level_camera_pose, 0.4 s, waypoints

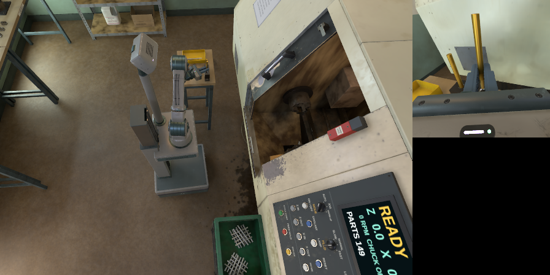R 22 1433 1239, 86 8 50, 49 8 -87, 9. Base. Camera 1545, 1 91 42, 100 -1 0
R506858560586508550549508413009 B500500500

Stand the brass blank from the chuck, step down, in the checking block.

R506859561586508550549509413000
